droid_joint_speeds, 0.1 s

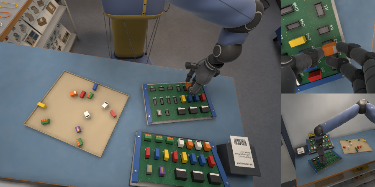R joints 114 -2 -111 91 -68 28 25, 686 218 75, -8 -1 -100, -92 37 7, 10, tips 0 -18 176, 15 24 178, -15 6 173. Torso joints 592. Camera 986 -111 657, -42 13 -90, 12 99 9

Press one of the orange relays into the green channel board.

[-0.08, 0.00, -0.03, 0.02, 0.03, -0.09, 0.02, 1.00, 0.000, 0.000, 0.000, 0.000, 0.000, 0.000, 0.000, 0.000, 0.000, 0.000]
